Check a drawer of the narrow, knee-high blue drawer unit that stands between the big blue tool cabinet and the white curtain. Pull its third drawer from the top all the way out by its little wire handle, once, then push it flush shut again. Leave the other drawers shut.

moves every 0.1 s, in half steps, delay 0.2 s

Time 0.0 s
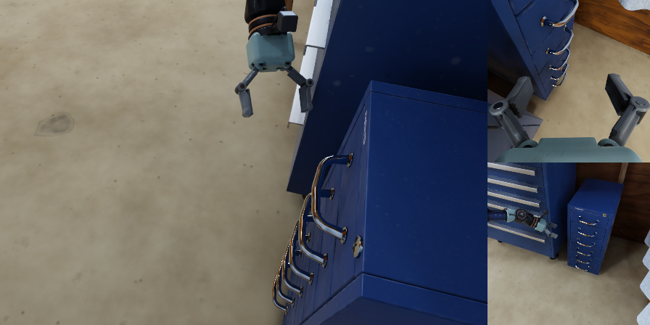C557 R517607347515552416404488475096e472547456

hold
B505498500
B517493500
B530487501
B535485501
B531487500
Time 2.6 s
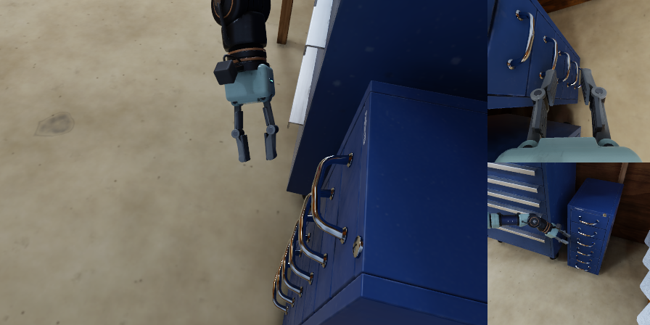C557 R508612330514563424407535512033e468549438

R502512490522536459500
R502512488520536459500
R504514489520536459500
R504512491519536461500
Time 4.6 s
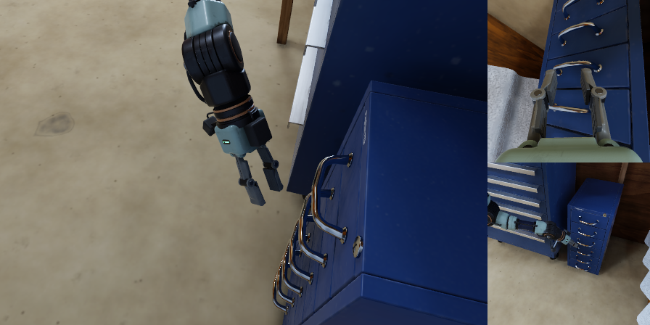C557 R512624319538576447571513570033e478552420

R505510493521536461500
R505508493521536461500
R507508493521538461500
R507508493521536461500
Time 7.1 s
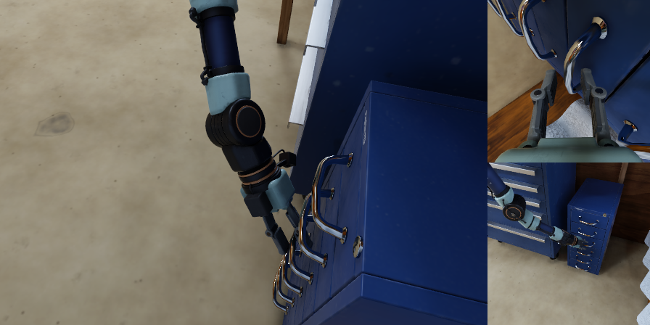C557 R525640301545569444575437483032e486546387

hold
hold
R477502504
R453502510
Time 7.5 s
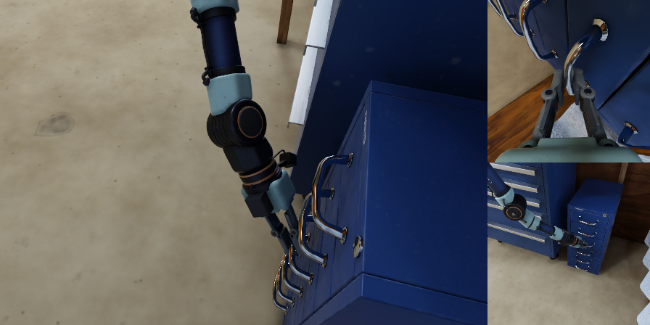C557 R525640301545570444576437483012e486546387

R421502518
R398502522
R390502524
R396502522
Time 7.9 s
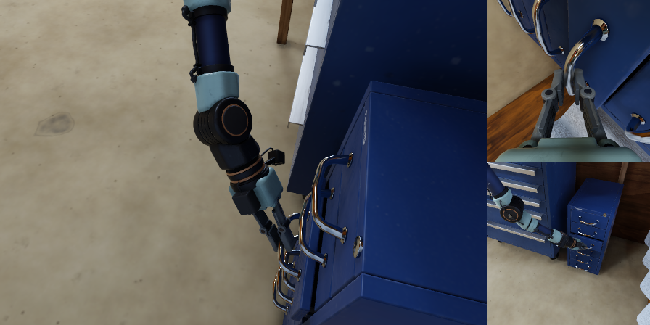C557 R518640303546570445576437484012e482548391

R399502520
R392502523
R390502523
R390502523
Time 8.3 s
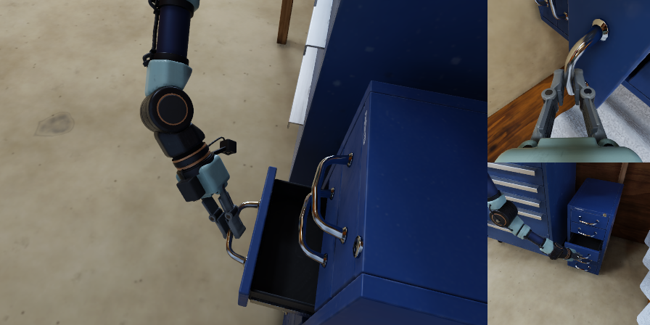C557 R496640308546569445576437484012e476550398

R392502521
R392502521
R397502520
R405502517
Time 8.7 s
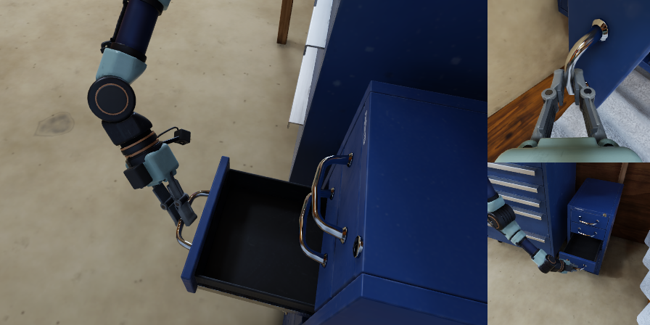C557 R476640313546569445576437484012e470550399

R422502514
R439502511
R456502506
R467502504
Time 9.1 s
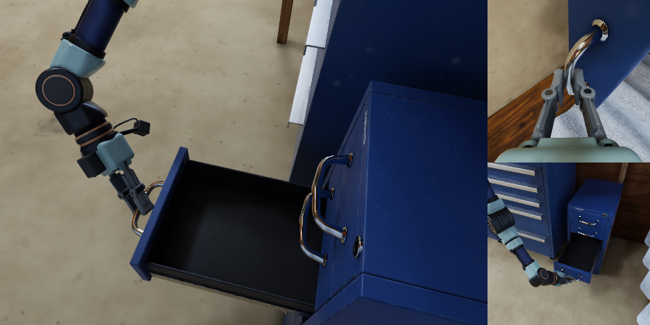C557 R454640318546569445576437484011e461547395

R480502500
hold
hold
R516502491
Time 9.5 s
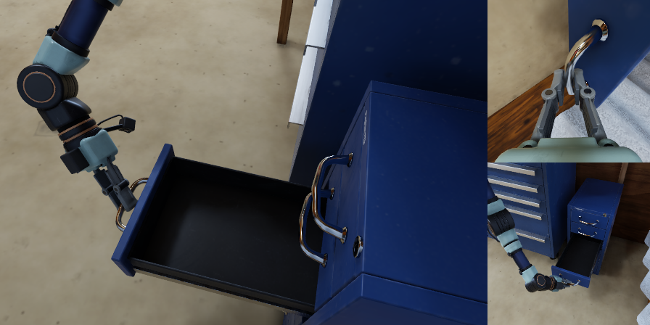C557 R449640320546569445576437484011e457546393

R546502484
R584502475
R609502469
R614502468
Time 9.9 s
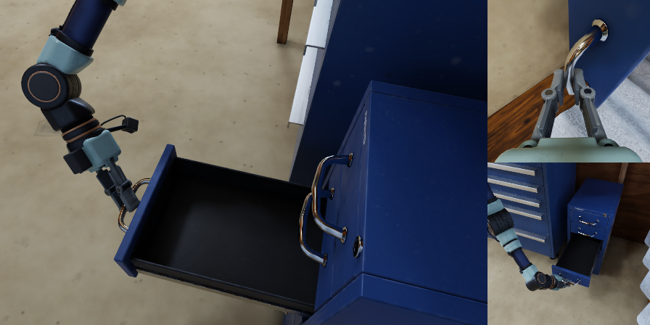C557 R451640319545570444576438483012e461547395

R607502469
R605502471
R607502469
R611502470
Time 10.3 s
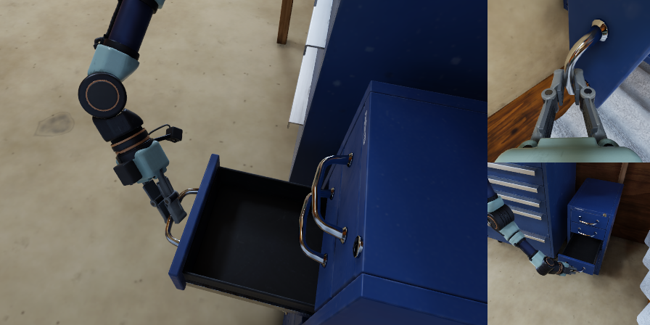C557 R474640313544570444576438482012e471550399

R609502469
R607502471
R605502471
R596500473
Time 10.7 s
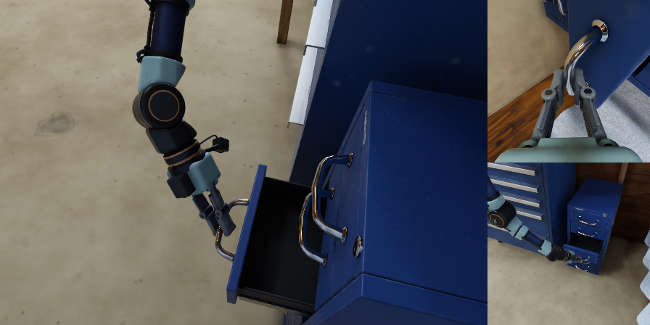C557 R497640308544570444576438482012e476550398

R586500477
R566500482
R552500485
R537500488
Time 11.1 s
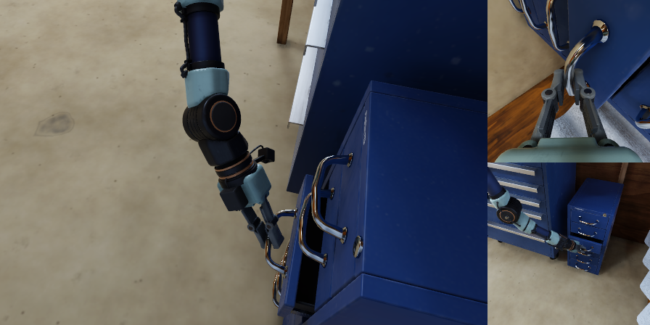C557 R515640303544570444576438483012e482548391

R524500492
R509500496
hold
hold
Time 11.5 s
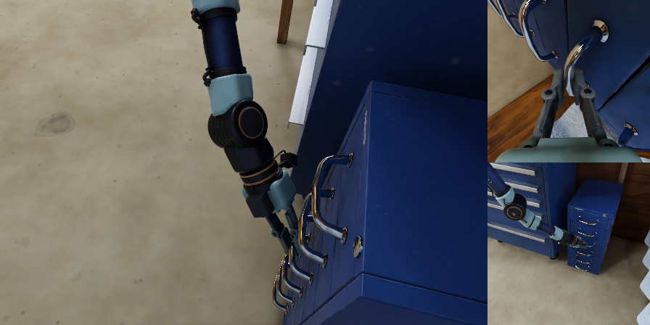C557 R526640301545570444576437483012e486546386

R505500497502500500515
hold
hold
hold
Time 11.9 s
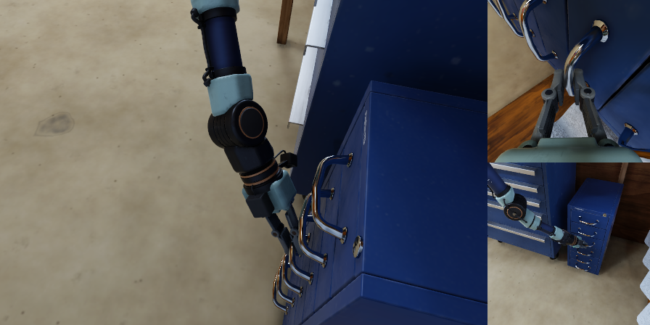C557 R526640301545570445576438483014e486546386

R495498503
R485484518499500494500
R471470535496500487500
R453456556495500481500
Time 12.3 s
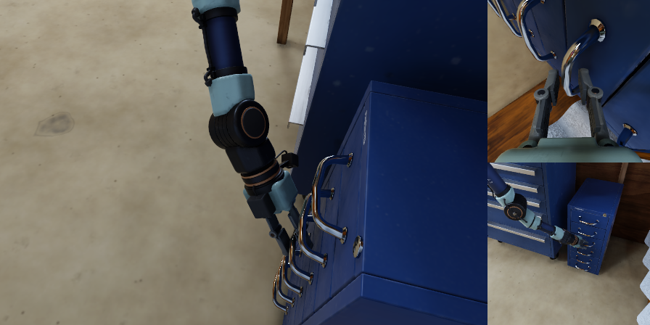C557 R526639301545570445576437482027e486546386

R443446565494500479500
R430444550495500485500
R419448532497500493540
R424458516498500498540
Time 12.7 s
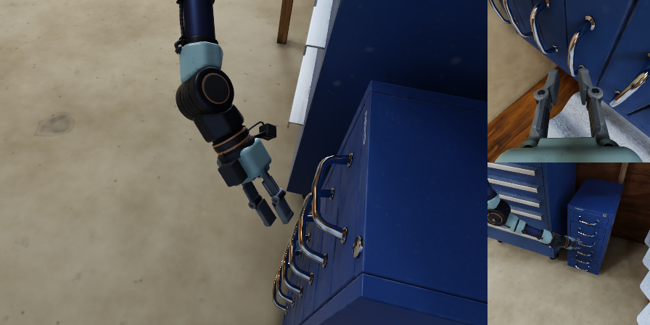C557 R515630312553562443567428484027e479551407

R439468511498500498540
R464484508500500500540
R487496504500500500540
R500500498500500500538
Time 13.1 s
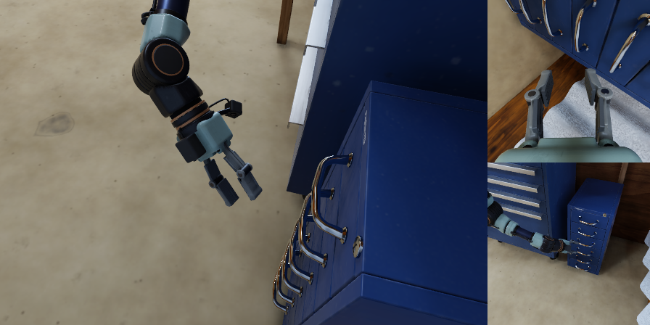C557 R501621316555561442566426484051e478552417

hold
R500500500
hold
hold
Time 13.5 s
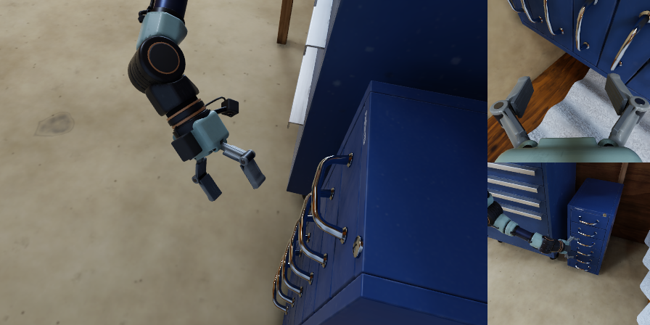C557 R500621316554561443566427484096e478552418

hold
hold
hold
hold
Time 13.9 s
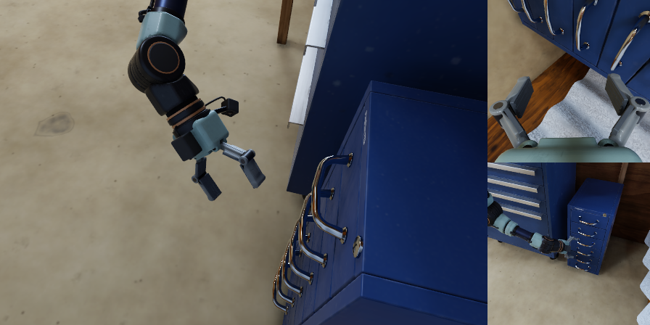C557 R500621316554561443566427484096e478552418

hold
hold
hold
hold
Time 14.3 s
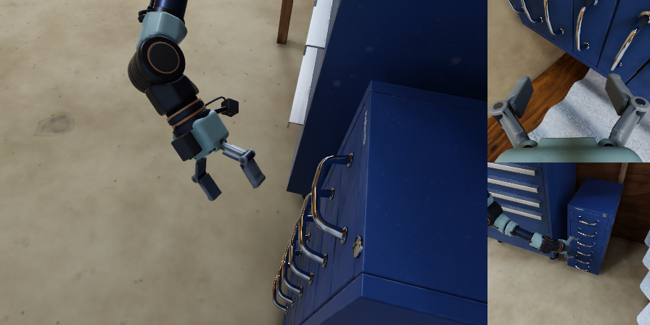C557 R500621316554561443566427484096e478552418

done
